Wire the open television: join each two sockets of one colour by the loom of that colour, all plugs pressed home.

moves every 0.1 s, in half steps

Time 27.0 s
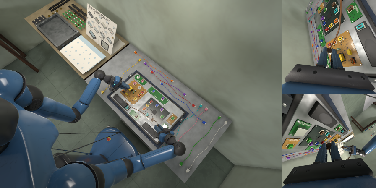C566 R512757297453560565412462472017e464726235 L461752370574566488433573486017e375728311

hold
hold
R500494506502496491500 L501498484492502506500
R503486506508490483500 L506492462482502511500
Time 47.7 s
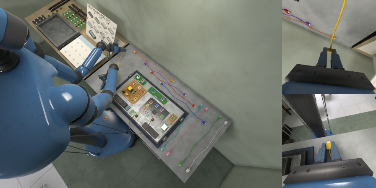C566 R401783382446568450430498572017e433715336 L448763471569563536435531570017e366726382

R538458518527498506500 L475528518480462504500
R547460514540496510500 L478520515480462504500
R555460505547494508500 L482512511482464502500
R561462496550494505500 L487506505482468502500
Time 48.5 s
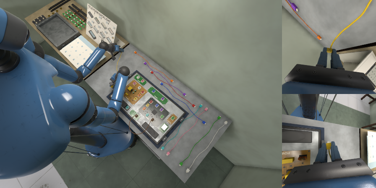C566 R427766381444583496426453547017e438726307 L441768473546578544411541521017e368726382

R598472474546486494500 L493500469476478502500
R601476471545484490500 L494498459476482502500
R602482469542482487500 L495498449475484504500
R602486466540482486500 L498498441472484504500
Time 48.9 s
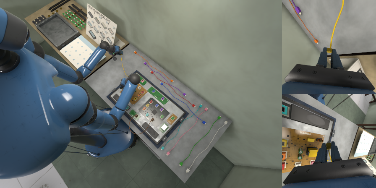C566 R446761376448584516420446524017e438728298 L440768466539585537409541502017e369726381

R602488464540480483500 L499496431469484504500
R599490461537478480500 L500494424469486504500
R585490464532480480500 L501492425472490504500
R568492468528484482500 L503492432473494502500
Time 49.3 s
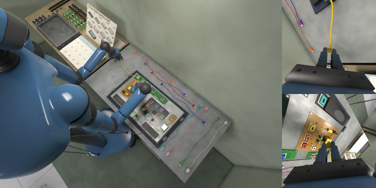C566 R468758367455583533412454496017e438728294 L439767451532592521408536482017e368726379

R551494474521488486500 L502494448479494502500
R536496482515490490500 L500494465487496502500
R519498491 L501496482493498502500
L500500494497500500500
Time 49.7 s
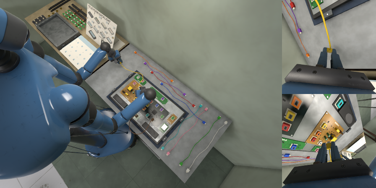C566 R478757362460582541409464482017e438728293 L440766440530595510409531474017e368727378

hold
hold
R499498499 L500498500
R499488499e499490499 L500488500e501490501
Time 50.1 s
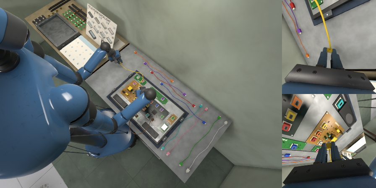C566 R478756362460582541409464482017e438728294 L440766440530595509409532474017e368727378

R500474500e500474500 L500472500e501472501
R500460500e500460500 L500460500e501460501
R500454500e500458500 L500454500e501456501
R500456500e500458500 L500456500e500458500
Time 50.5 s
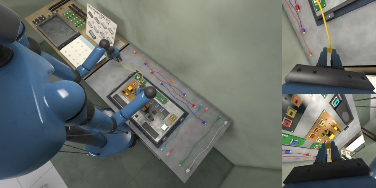C566 R478750362460582541409464482017e438720294 L440759440530595509409532474017e368719378

R500466500e499462499 L500466500e500462500
R500484500e499478499 L500484500e499478499
hold
hold
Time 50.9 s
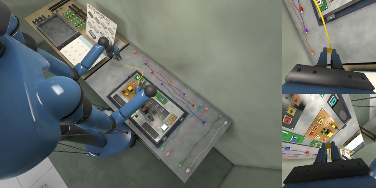C566 R478744362460582541409464482017e438715294 L440754440530595509409532474017e368714378

hold
hold
hold
hold
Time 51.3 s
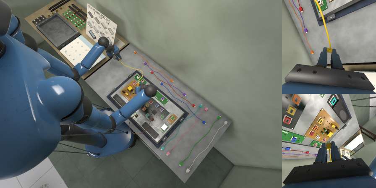C566 R478744362460582541409464482017e438715294 L440753440530595509409532474017e368714378

R508498491504496496500 L508496480494500500500
R521498484510492493500 L517494455487500499500
R532500475514490488500 L524492433482500499500
R538500467515486484500 L529490415477500498500
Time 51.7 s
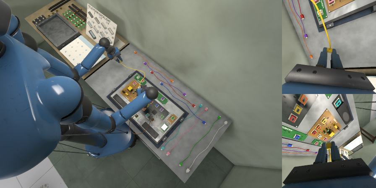C566 R482744359462581544408470475017e438715293 L443752432530595502409530472017e368714377

R542500460518484481500 L532488401473500500500
R544500459519484479500 L531488393470500500500
R544500459519482479500 L533486391470500500500
R541502459518482478500 L533486391470500500500
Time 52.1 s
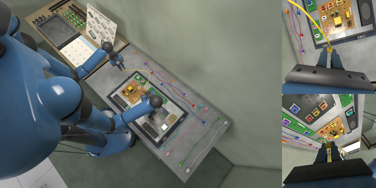C566 R492744350468579551409489460017e438715292 L450750409530594482409523466017e369714375

R538504459518482478500 L533488391470500497500
R537504460519482479500 L533490391472498495500
R535506462519480479500 L533490391473494494500
R528510464518478478500 L534494393471492493500
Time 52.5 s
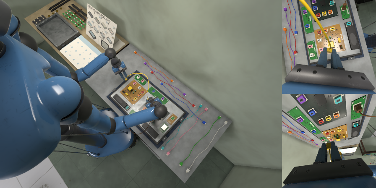C566 R500745341472576558416510447017e439715291 L457747385533587464410518460017e368715372

R521518468518478481500 L536506397474486487500
R515524478518478484500 L536516405477478481500
R500532494514480488500 L530528432483470474500
R488540510507482495500 L527538462489468474500
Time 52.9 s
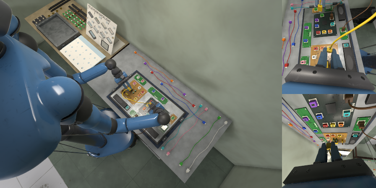C566 R503750336472572563426526438017e440715291 L464750367546577456418519446017e359716367

R480548522497486506500 L540548486487474488500
R481554526488490513500 L555556502480482504500
R487550526480496519500 L543550501478490515500
R492540523477500522500 L517538491480496519500
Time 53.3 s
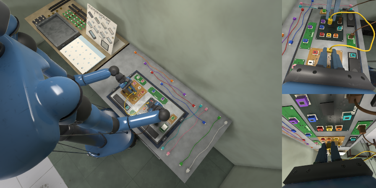C566 R499762341460573555431515430017e444715292 L473762363556570455429512430017e364715368

R494528516481502518500 L498524487485498516500
R493516507486502512500 L490514488490498510500
R494504503492500506500
L494502497499500501500
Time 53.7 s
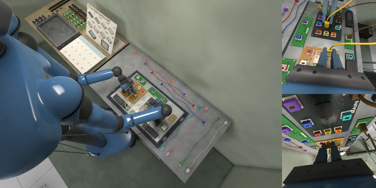C566 R498766344453574547429500429017e449714294 L473766361551570450430500429017e366715369

hold
hold
hold
hold
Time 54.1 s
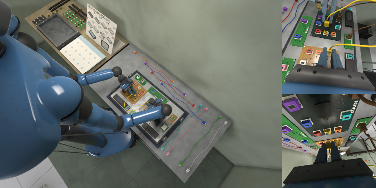C566 R498766344453574547429500429017e449714294 L473766361550571450429500429017e367715369

R497500500
L499498499
hold
hold
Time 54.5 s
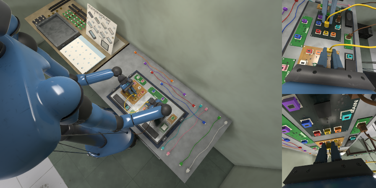C566 R498766344453574547429500429017e449714294 L472766361550570450429500429017e367715369

hold
hold
hold
hold
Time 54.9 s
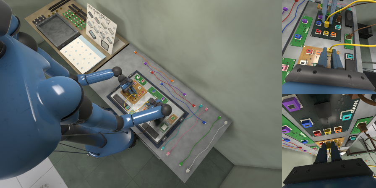C566 R498766344453574547429500429017e449714294 L473766361550570450429500429017e367715369

R501516499501502501500 L496518496
R501532499 L493534490
R501536499 L494536492
R500530497500500500500 L497530497
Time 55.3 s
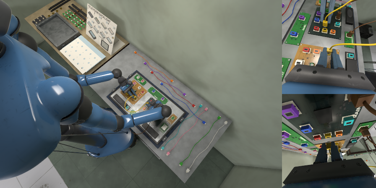C566 R498772344452574548429500430017e450714295 L471771360550570450429500429017e366715369

R500522500 L500522500
R500514500 L500514500
R500508500 L500508500
R500506500 L500508500
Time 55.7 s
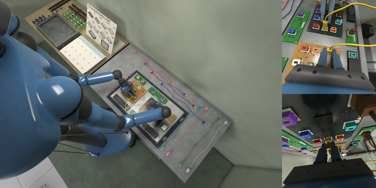C566 R498775344452573548429500430017e451714295 L471775360551570450429500429017e367715369

R500506500
hold
hold
hold
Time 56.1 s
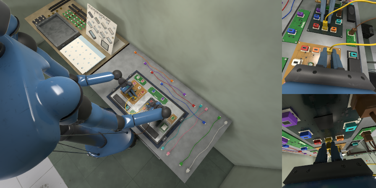C566 R498775344452573549429500430017e451714295 L471775360551570450429500429017e367715369

hold
R500510500 L501510499
R500516500 L501516499
R500520500 L501520499
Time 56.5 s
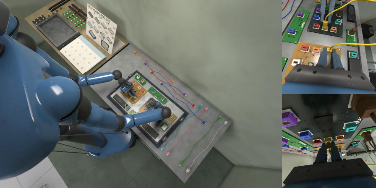C566 R498776344452573549429501430017e452713295 L471775360551570450430501429017e367715369

R500524500 L501524499
R499526501 L501528499
R499524501 L501524499
R499526501 L500526497
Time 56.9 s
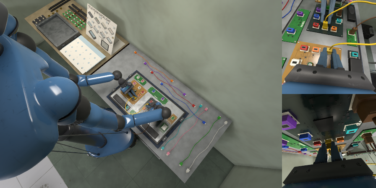C566 R498777344452573549429501430017e453713295 L471777360552569449430501429017e368715369

hold
R500522500 L500522497
R500518500 L500518497
R500514500 L500514497
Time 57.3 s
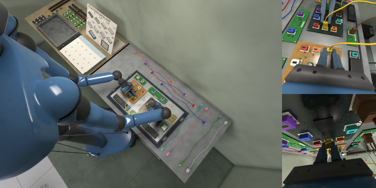C566 R498777344452572550429501430017e452713295 L471777360552569449430501429017e367715369

R500510500 L499510499
hold
hold
R501504499 L500506500
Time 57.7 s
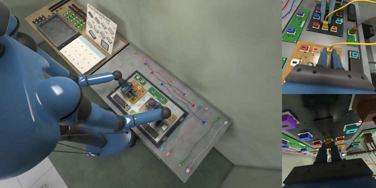C566 R498777344452573549429501430017e452714295 L471777360552569450430501429017e367715369

R501502499497500500510 L500502500502502504510
R501500499497500500508 L500502500502502504508
hold
hold
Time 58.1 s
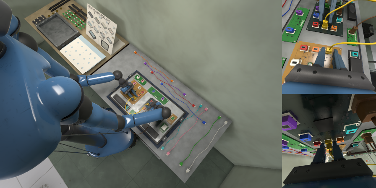C566 R498777344452573548429500430025e451714295 L471777360550570450429500430027e367715369

hold
hold
hold
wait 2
R511484488 L488484510
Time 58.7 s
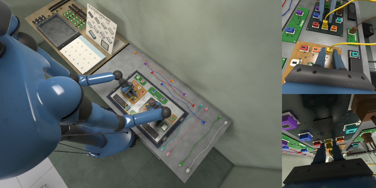C566 R498777344452574548429500430025e451714295 L471777360550571450429500430025e368715369

R523464478501502499500 L475466524500502503500
R536446467501512496500 L465448535503510508500
R544432459498522493500 L456434544506518517500
R549418453498532490500 L451422550514520521500
